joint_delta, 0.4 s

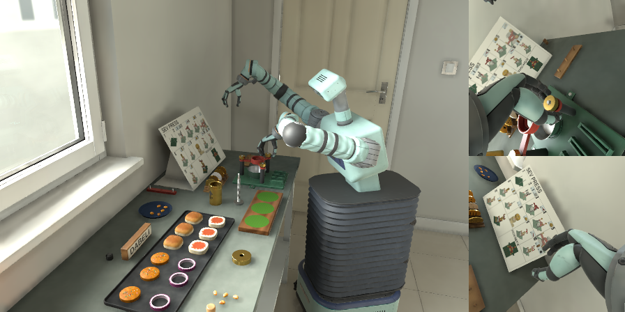R joints 111 93 -52 99 127 -110 71, 553 -339 1089, -1 0 -100, 100 0 -1, 40, tips 13 13 105, 18 66 106, 3 66 105. L joints 124 34 -78 118 93 -84 101, 423 -112 902, 0 0 -100, -76 65 0, 40, tips 13 -13 105, 18 -65 106, 3 -65 105. Torso joints 106. Base. Camera 871 1494 1531, -17 -92 -36, -98 17 1

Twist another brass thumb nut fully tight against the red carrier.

R500500500500500500500500t500500500i500500500m500499500 L501500498501501498507486t500493500i500508500m500506500 B500500500
